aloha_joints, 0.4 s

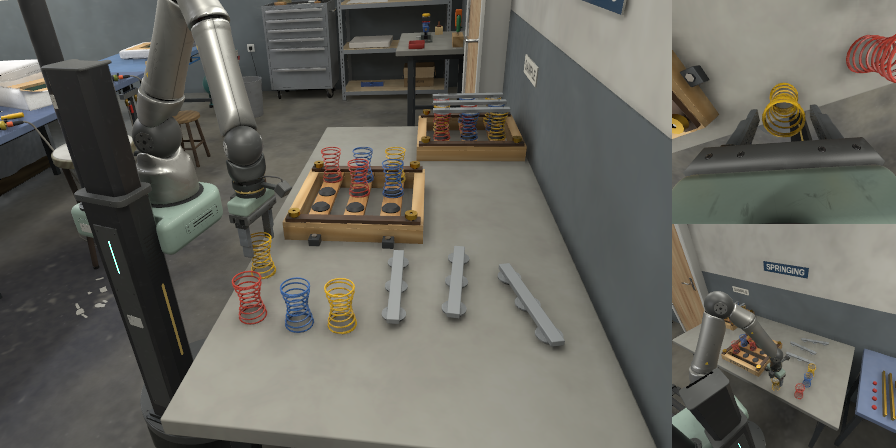R joints 81 22 -31 134 23 30 -40, -75 -339 80, 0 0 -100, -100 1 0, 73. Torso joints 489. Base. Camera -841 -911 628, 79 39 -48, 41 -91 -6
[1.412, 0.381, -0.542, 2.333, 0.405, 0.515, -0.704, 0.67, 0.489, 0.000, 0.000, 0.000]

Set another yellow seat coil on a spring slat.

[1.416, 0.384, -0.539, 2.334, 0.410, 0.511, -0.708, 0.30, 0.489, 0.000, 0.000, 0.000]
